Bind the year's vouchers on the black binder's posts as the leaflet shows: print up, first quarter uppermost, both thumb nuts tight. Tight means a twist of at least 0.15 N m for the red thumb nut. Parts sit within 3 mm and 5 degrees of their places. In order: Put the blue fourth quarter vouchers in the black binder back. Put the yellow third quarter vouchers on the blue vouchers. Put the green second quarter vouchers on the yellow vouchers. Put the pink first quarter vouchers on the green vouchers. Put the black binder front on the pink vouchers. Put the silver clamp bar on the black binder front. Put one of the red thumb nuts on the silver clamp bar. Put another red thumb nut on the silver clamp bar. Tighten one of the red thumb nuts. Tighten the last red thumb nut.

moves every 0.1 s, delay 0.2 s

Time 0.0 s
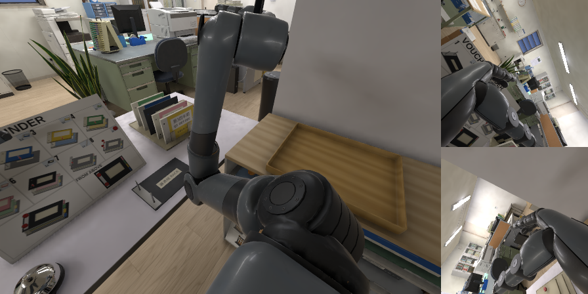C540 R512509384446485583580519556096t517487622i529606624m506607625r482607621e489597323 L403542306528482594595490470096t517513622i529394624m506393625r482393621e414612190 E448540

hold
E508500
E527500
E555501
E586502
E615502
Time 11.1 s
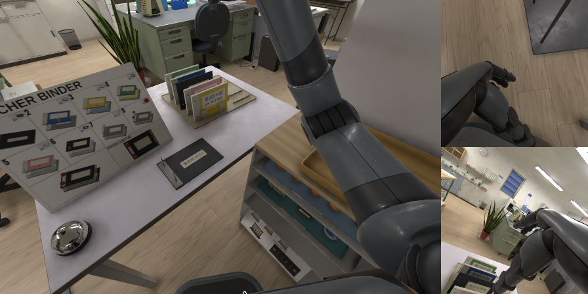C548 R490514388466584541461447575096t517487622i529606623m506607625r482607621e558561317 L425737186500571570545437563096t517513622i529394623m506393625r482393621e436601168 E492548

B563501525
B563502525
B560501524
L501500499 B555501520
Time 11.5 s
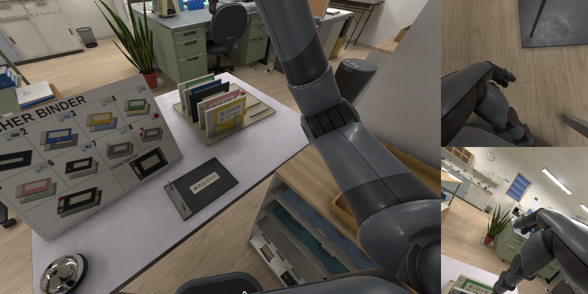C548 R490514388466585541461448576096t517487622i529606623m506607625r482607621e558561315 L425737186500571570545437563096t517513622i529394623m506393625r482393621e437601167 E492548

B548501517
R502499499 L500500500 B539501516
B528500510
B515500504
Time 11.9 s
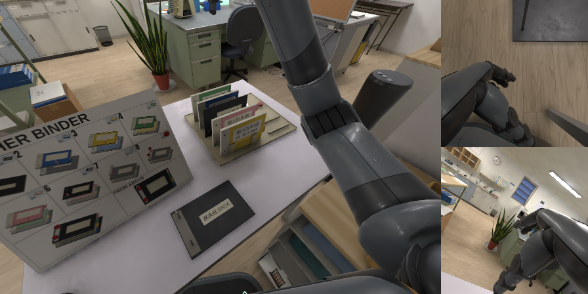C548 R490515388466585541461448576096t517487622i529606623m506607625r482607621e558561317 L426736185500571570545437563096t517513622i529394623m506393625r482393621e437601167 E492548

L500500499
hold
hold
hold
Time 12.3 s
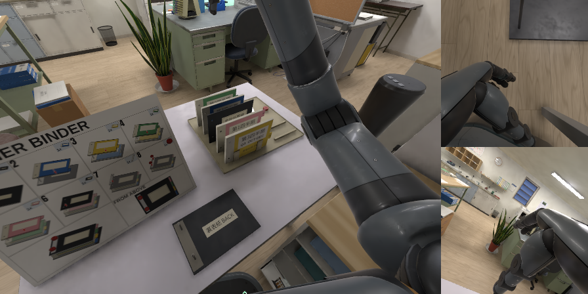C548 R490514388466585541461448576096t517487622i529606623m506607625r482607621e557561320 L425737186500571570545437563096t517513622i529394623m506393625r482393621e437601170 E492548

hold
hold
hold
R491521503501505499500t500504501i500496501m500495500r500495500
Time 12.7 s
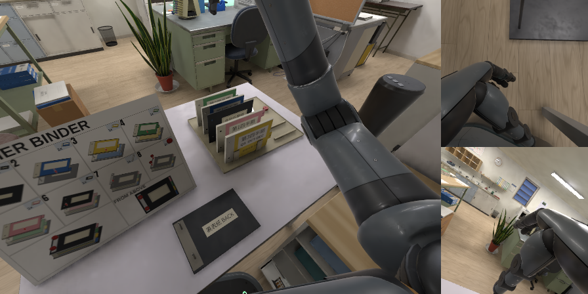C548 R490514388466585541461448576096t517487622i529606623m506607625r482607621e557561319 L426737185500571570545437563096t517513622i529394623m506393625r482393621e437601169 E492548

R482543507502510498500t500510502i499490501m500489500r501490500
R479553510503511497500t500511501i499489501m500488500r501488500
R480553510503509497500t500512501i499488500m500488500r501488500
R484552512502505496500t500511500i499488500m500488500r501488500
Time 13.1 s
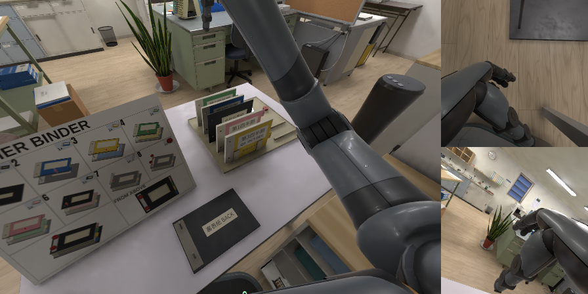C548 R486526390472584546467447578089t517494623i528599625m506600625r483600621e556567319 L426737186501571570545437563096t517513622i529394623m506393625r482393621e437601170 E492548

R489550515500500495500t500512500i499488500m500488500r501488500
R495549518499495494500t500512500i499488500m500488500r501488500
R501549521498489493500t500511500i499488500m500488500r501488500
R509547522496484492500t500510500i499488500m500488500r501488500
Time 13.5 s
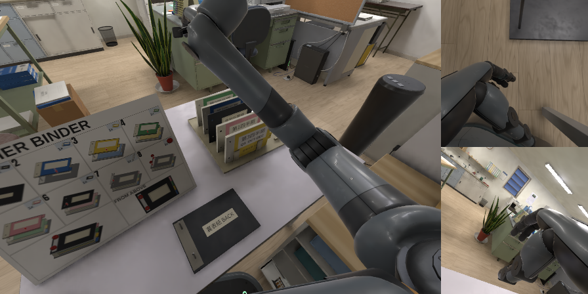C548 R480549396480585548467448579061t517507624i527584625m506585625r484585621e555578315 L426737186501571570545437563096t517513622i529394623m506393625r482393621e437601170 E492548

R517544521494482492500t500509500i499488500m500488500r501488500
R526537517493483493500t500509500i499495500m500495500r500495500
R535532512492486495500t500509500i500495500m500495500r500495500
R542524502491494498500t500502499i500497499
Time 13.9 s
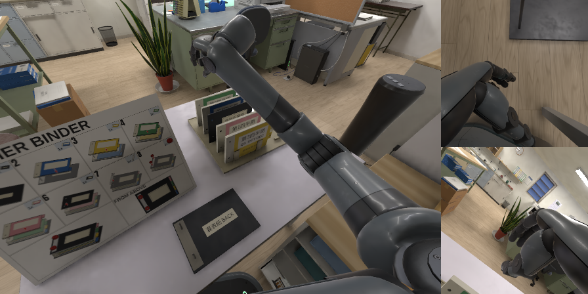C548 R485570405481591538444458571034t517519624i526570625m506571625r485570621e561581313 L426737186500571570545437563096t517513622i529394623m506393625r482393621e437601170 E492548

R546517492490502501500t501510497i499491498m500494499e530506490
R548511482490511503500t500500499i500499500m500499500
R545507478490517504500t500509498i500496499m500498499
R528503485494512503500t499497501i500504501m500501500
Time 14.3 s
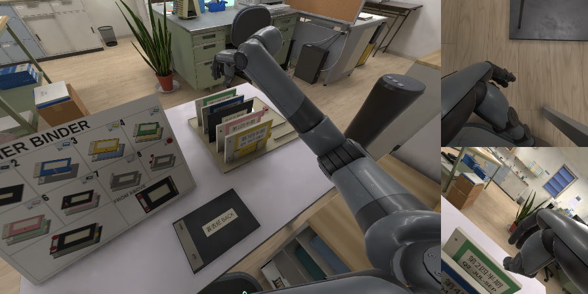C548 R504580403480595524440469574021t518528622i525563624m506566624r486567621e572582311 L426737186500571570545437563096t517513622i529394623m506393625r482393621e437601170 E492548

R509500495498505501500t500500501i500499500m500499500
R500500500t500506499i500497499m500497499
Rt500500501i500501500m500500501
R501500499t500498501i500503501
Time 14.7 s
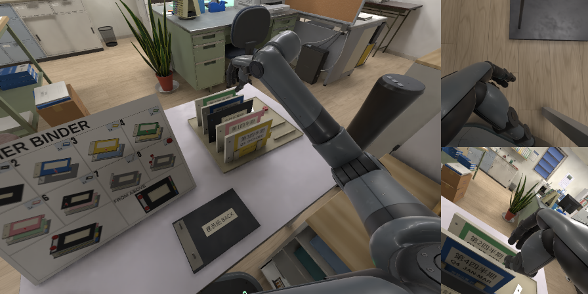C548 R513581398480596521452472583021t517528623i525564624m506566624r486567621e581587305 L425737186500571570545437563096t517513622i529394623m506393625r482393621e437601170 E492548

R503506497500501500500m500502501
R505514496499502500500
R505517497
R503516498500501500500
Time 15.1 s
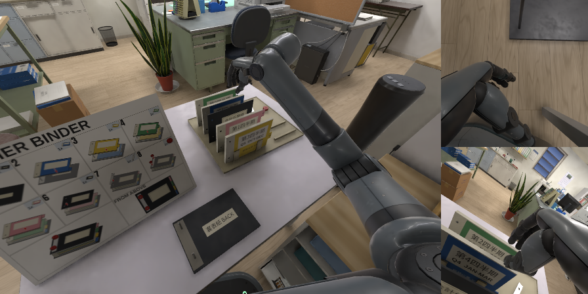C548 R514583398480596521453473584022t517528624i525566625m506566625r486567621e581588305 L426737186500571570545437563096t517513622i529394623m506393625r482393621e437601170 E492548

R501517499
R500516500
R500516500
R500515500
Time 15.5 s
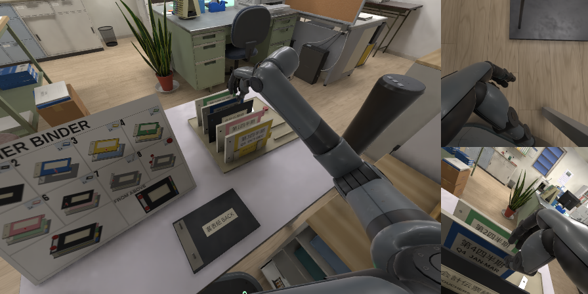C548 R515591397481596520454473585022t517527624i525566625m506566625r486567621e582591302 L426737186500571570545437563096t517513622i529394623m506393625r482393621e437601170 E492548

R500510500
hold
hold
Rt500504500i500496500m500497500r500497500
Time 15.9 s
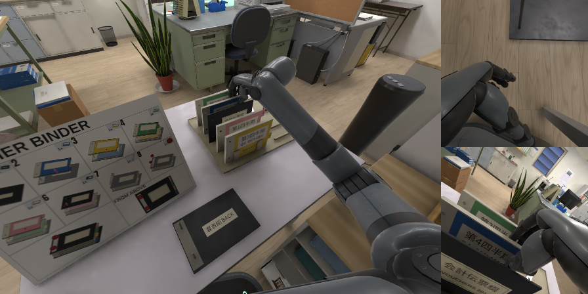C548 R515596397481596520454473585022t517527624i525566625m506566625r486567621e583594300 L426737186500571570545437563096t517513622i529394623m506393625r482393621e437601170 E492548

Rt500506500i499494500m500495500r500495500
Rm500495500r500495500
Rt500505500i499494500m500494500r500494500
Rt500504500i499494500m500494500r500494500
Rt500504500i499494500m500494500r501494500
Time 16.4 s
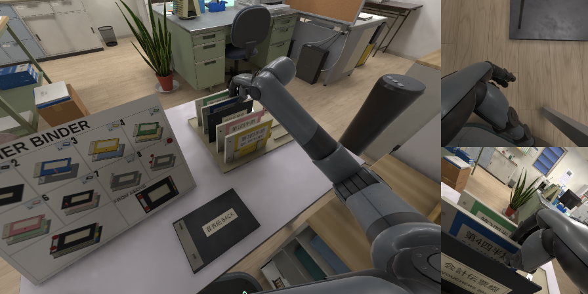C548 R515596397481596520454473585013t517532624i525561625m506562625r486563621e583594300 L426737186500571570545437563096t517513622i529394623m506393625r482393621e437601170 E492548

Rt499500500i499493500m500494500r501494500
Rt500507498i500495498m500498499r500498499
Rt502519493i499490495m500496497r500496499
Rt504529487i499485492m500494495r500495498
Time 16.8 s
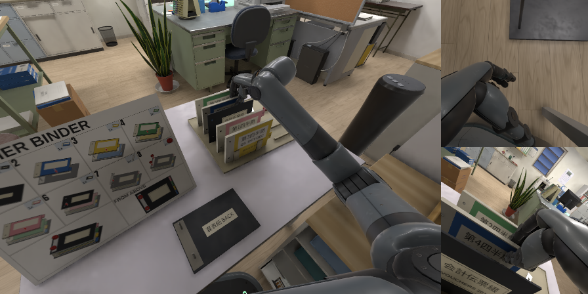C548 R515596397481596521454473585007t517534624i524557626m506557626r487558622e583594300 L426737186500571570545437563096t517513622i529394623m506393625r482393621e437601170 E492548

Rt504530486i499484492m500493496r500496498
Rt504529487i499483492m500492496r500494498
hold
Rr500495498
Rr500494498
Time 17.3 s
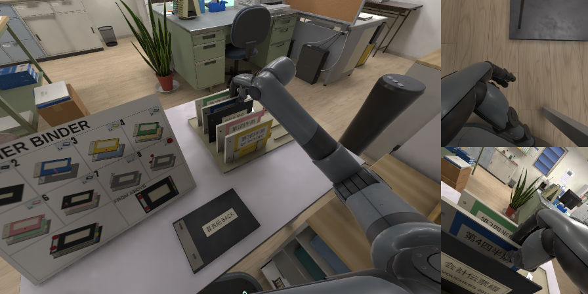C548 R515596397481596520454473585003t517536623i524556625m506557624r487557622e583594300 L426737186500571570545437563096t517513622i529394623m506393625r482393621e437601170 E492548

hold
hold
R500498500
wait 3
R500500500 L500499500
Re500497498 L500495500e500495500
Re500494496 L500490500e500490501
Re500492495 L500487500e500487501
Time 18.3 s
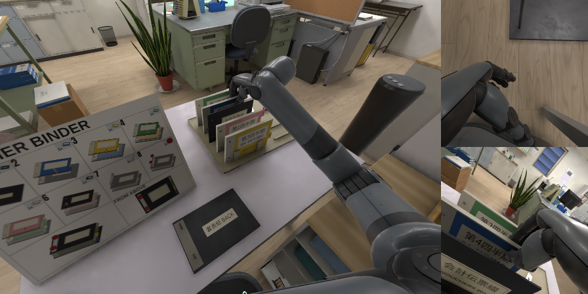C548 R515596397481596520454473585003t517536623i524556625m506557624r487557622e583594300 L426736186501571570545437563096t517513622i529394623m506393625r482393621e437601169 E492548

Re500491494 L500485500e500485501
Re500491495 L500485500e500485501
R500499500500500501500e500491496 L500487500e500487501
Re500494497 L500491500e500491500
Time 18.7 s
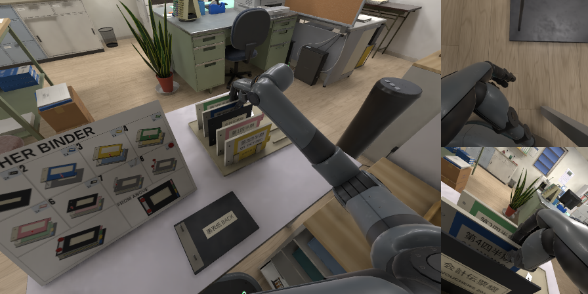C548 R516601397481596520454473585003t517536623i524556625m506557624r487557622e583596298 L426736186500571570545437563096t517513622i529394623m506393625r482393621e437601169 E492548

L500495500e500495500
hold
hold
hold
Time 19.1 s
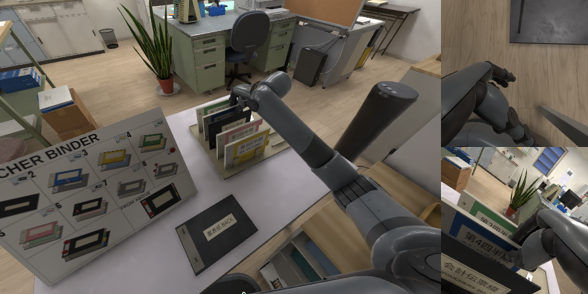C548 R516606397481596520454473585003t517536623i524556625m506557624r487557622e583598297 L425737186500571570545437563096t517513622i529394623m506393625r482393621e437601170 E492548

R499499500e510490503
Rt505528488m500492497r500493497e523477505
R500499499e527470506
R500500499e524467506
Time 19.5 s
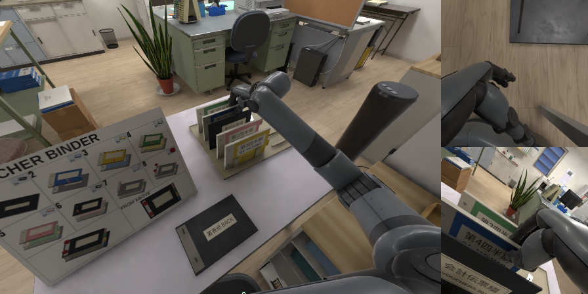C548 R515606397481596520454473585003t517536623i524556625m506557624r487557622e584596297 L426737186500571570545437563096t517513622i529394623m506393625r482393621e437601170 E492548

Re520466506
Re517465506
R500501499e513466506
Re510466505
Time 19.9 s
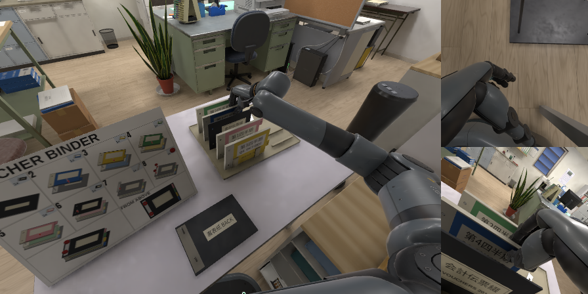C548 R515605397481596520454473585003t517536623i524556625m506556625r487557621e595581300 L425737186500571570545437563096t517513622i529394623m506393625r482393621e437601170 E492548

Re507467505
R500501500499500500500e504468505 L500500500
R500502500e503470503
Re501471503
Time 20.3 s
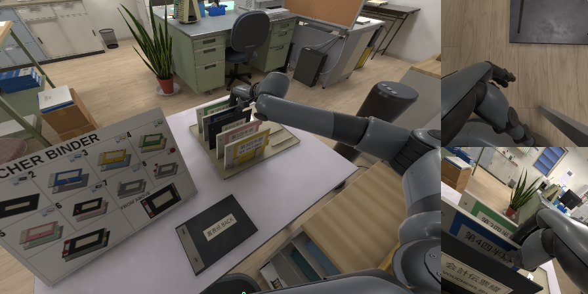C548 R515605397481596521454473585003t517536623i524556625m506556625r487557621e600566302 L425737186500571570545437563096t517513622i529394623m506393625r482393621e437601170 E492548

Re500477502
hold
hold
hold
